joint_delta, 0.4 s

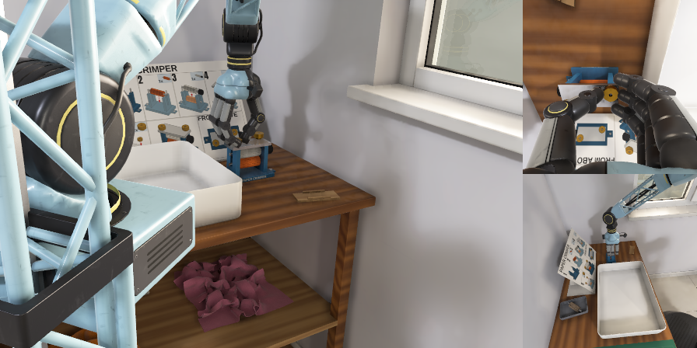R joints 12 48 28 87 -27 51 -114, 808 87 122, 0 0 -100, -76 65 0, 22, tips 0 -22 175, 30 14 176, 0 23 178, -30 14 176. Torso joints 474. Camera -387 -409 522, 88 31 -36, 35 -94 4

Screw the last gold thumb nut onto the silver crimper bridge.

R429478390500601480891485t500509497i500501501m500489497r500500501
